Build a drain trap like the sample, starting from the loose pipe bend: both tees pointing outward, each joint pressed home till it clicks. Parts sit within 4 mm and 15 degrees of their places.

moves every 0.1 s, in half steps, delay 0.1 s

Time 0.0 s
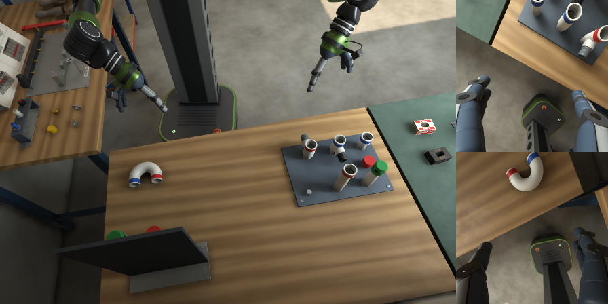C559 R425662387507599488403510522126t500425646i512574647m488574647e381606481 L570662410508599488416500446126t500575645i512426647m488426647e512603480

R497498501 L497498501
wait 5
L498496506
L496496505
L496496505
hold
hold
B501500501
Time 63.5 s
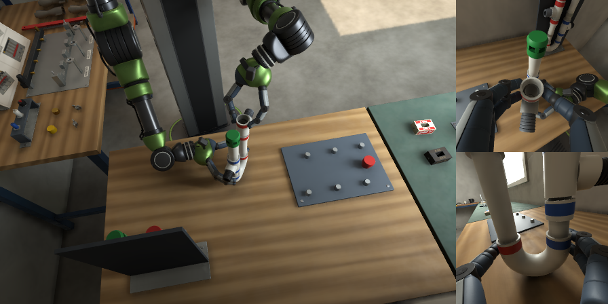C559 R497689350593511464463501407097t500446645i512560646m488559646e420620409 L502643358475568431405498532028t500523645i512478647m488478647e514623473

Lt500503500i500496500m500496500
Lt500505500i500494500m500494500
Lt500506500i500496500
Lt500503500m500497500
hold
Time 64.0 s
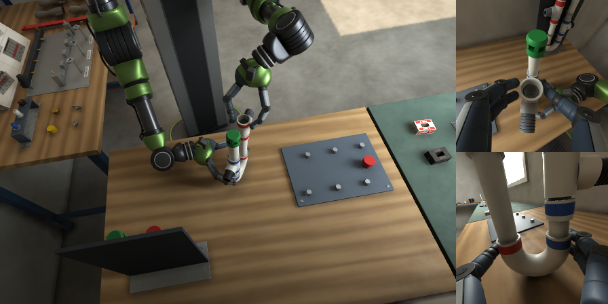C559 R497689350593511464463501407097t500446645i512560646m488559646e420620409 L502644358475568431405498532041t500529645i512471647m488471647e514623473

hold
L499498502503498499500t500509501i500491500m500492500
L499494502508494501500t500513501i500488500m500488500
L497488501517488499500
L498482499525484500500t500506500
L497478497532480500500
L497476497535476501500
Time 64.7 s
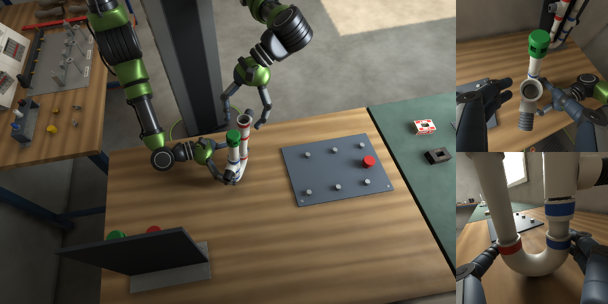C559 R497689350593511464463501407097t500446645i512560646m488559646e420620409 L502642358479573435404496527064t500541646i512460647m488460647e514623471

L499476497538474500500
L498476499538474500500
L499476497538474500500
L497476497538476500500
L495478496538476500500
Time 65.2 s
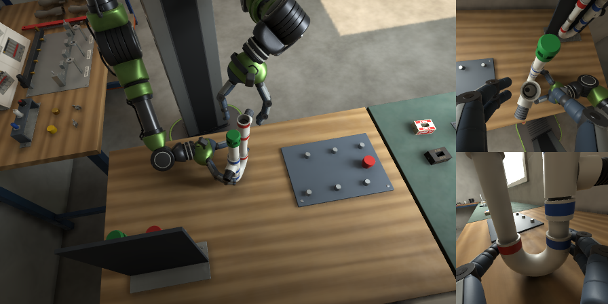C559 R497689350593511464463501407097t500446645i512560646m488559646e420620409 L502638357489588454401491507065t500542646i512460647m488459647e515622461

L491480495538476500500
L483484493540474500500
L472488489540474500500
L463492486537474501500
L457494484535476501500
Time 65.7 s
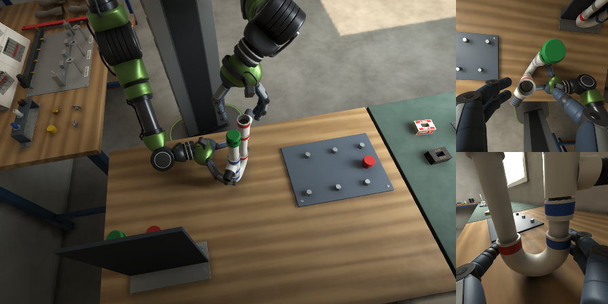C559 R498689350593511464463501407097t500446645i512560646m488559646e420620409 L500635356495598480401492486065t500542646i512460647m488459647e515619447

L460502487529480501500
L470514490521486500500
L482526496513492500500
L492534499
L497538501
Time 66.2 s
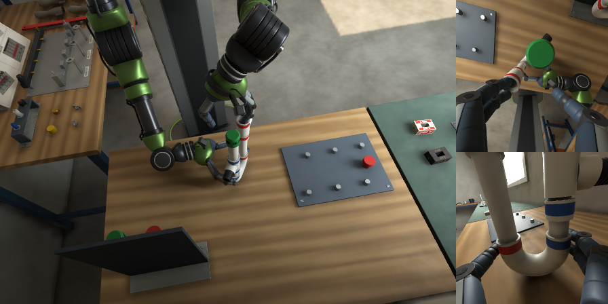C559 R497689350593511464463501407097t500445645i512560646m488559646e420620409 L493637354496600500404496472065t500542646i512460647m488459647e513616438

L497548501
L497550501
L497548501m500504502
Li500506502m500507503
Lm500510503
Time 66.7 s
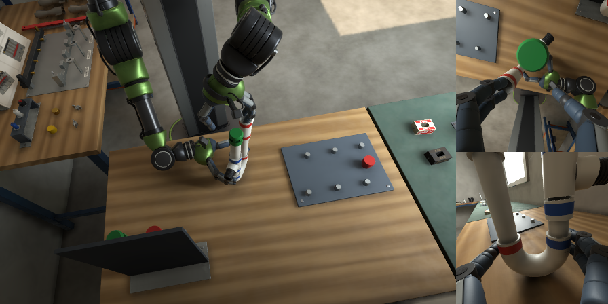C559 R498689350592511463463500407097t500446645i512560646m488559646e420620408 L493638354501600501404501470072t500542646i512453645m488452645e512615437

L497542501i500511503m500512503
Li500513503m500515503
Li500515503m500517503
Li500517502m500519502
L497540501i500518502m500521502
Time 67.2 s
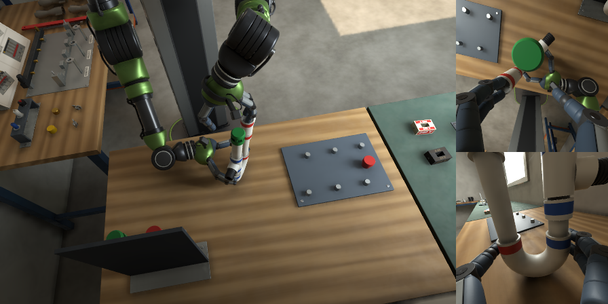C559 R498689350592511463463499407097t500446645i512560646m488559646e420620409 L493639354503600502405504470075t500542646i512451646m488450646e512615437

L497526501i500519502m500522502
L500508500t500498500i500511502m500513502
L506488500497502516500t500495499i500511500m500512500
L517470499498498514500t500495500i500506500m500506500
L548480501497490510500t500495499i500505499m500505499
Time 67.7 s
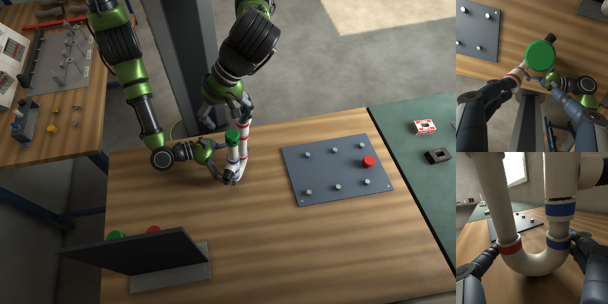C559 R497689350592511464463501407097t500446645i512560646m488559646e420620409 L493637354501600502404502471061t500540646i512462647m488462647e512615437

L584502502494480504500t500498500
L608530505496474501500t500492499i500507499m500507499
L619546502496472499500t500498500i500502500m500501500
L623552502497472497500i500499500
L623552502497472497500
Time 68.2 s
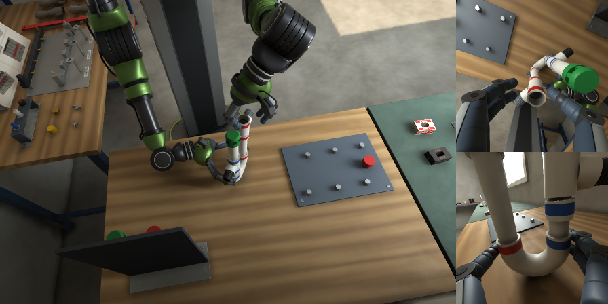C559 R497689350593511464463501407097t500446645i512560646m488559646e419620409 L509639353498600500409498458046t500532645i512470646m488469646e517617440

L623552502497470495500
L621552503497470495500
L621552501497470495500
L621552501497470495500
L621552501497470495500
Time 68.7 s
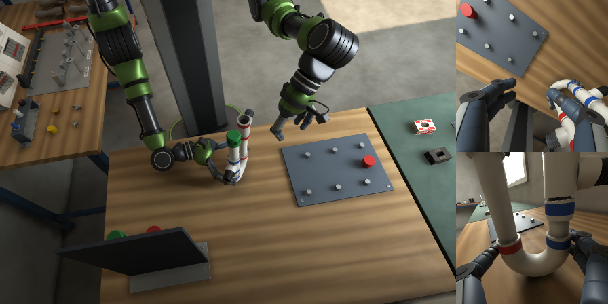C559 R497689350593511464463501407097t500446645i512560646m488559646e420620409 L535650353500600498420499440050t500534645i512467646m488467646e523618444

L621552501497470495500
L621552501497470495500
L621552501497472495500
L621552501497472495500
L620552500497470495500
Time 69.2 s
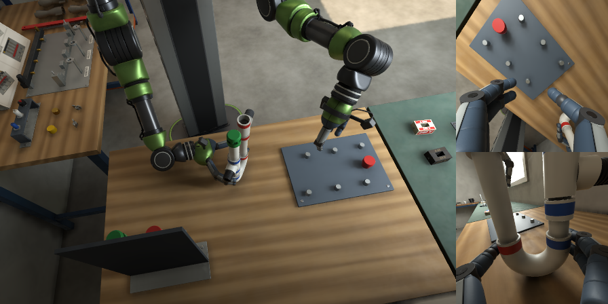C559 R498689350593511464463501407097t500446645i512560646m488559646e420620409 L561662353503600497435500424050t500534645i512467646m488467646e530616444

L620552500497470495500
L620552500497470495500
L613558501497472495500
L602566501497476495500
L573568502497482497500
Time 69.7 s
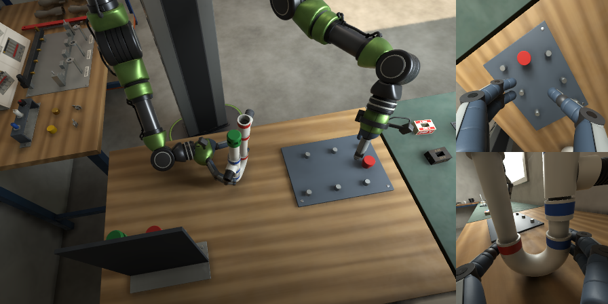C559 R498689350593511464463501407097t500446645i512560646m488559646e420620409 L587673352507600497453500412050t500534645i512467646m488467646e540612439

L542564501499490497500
L516546501
hold
hold
hold
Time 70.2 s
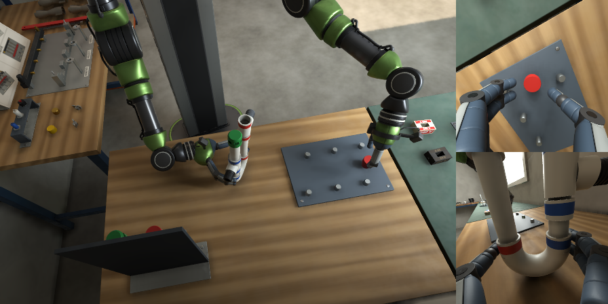C559 R498689350592511464463501407097t500446645i512560646m488559646e419620410 L597685352508600497460500408050t500534645i512467646m488467646e546608435

hold
L498514499
L501528498
L501538498
L501538496499500502500
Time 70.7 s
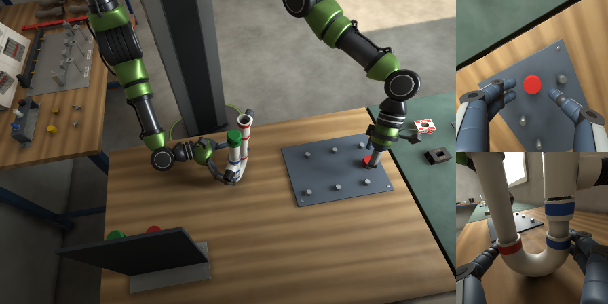C559 R498689350592511464463501407097t500446645i512560646m488559646e420620409 L597688352508600497460500408050t500534645i512467646m488467646e547607434

L501526498
hold
L499502502500500500500
Lt500496500i500504500m500504500
Li500505500m500505500
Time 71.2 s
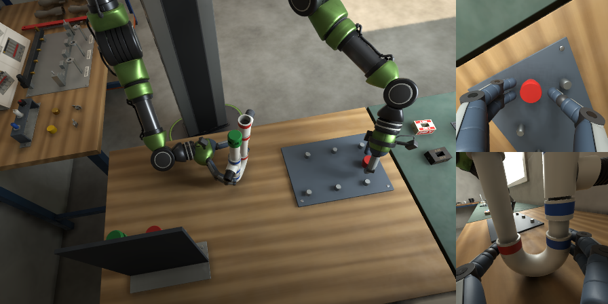C559 R498689350593511464463501407097t500446645i512560646m488559646e420620410 L598693351507600496460500408050t500534645i512467646m488467646e549605431

Lt500495500
Lt500496500i500505500m500505500
Lt500496500i500505500m500505500
Lt500496500
Lt500496500i500504500m500505500
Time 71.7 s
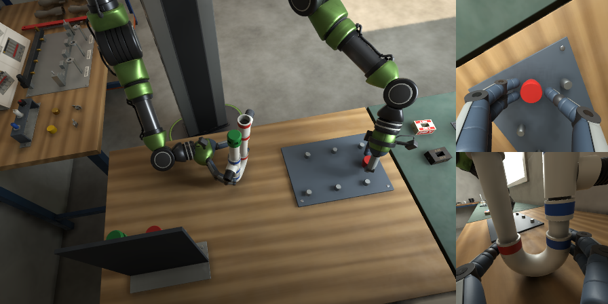C559 R498689350593511464463501407097t500446645i512560646m488559646e420620410 L598693351507600497460500408038t500528645i512473646m488474646e549605431

Lt500496500i500504500m500504500
Lt500496500i500504500m500504500
Lt500496500i500504500m500505500
Lt500501500i500504500m500499500
Lt500494498i500505499m500505499
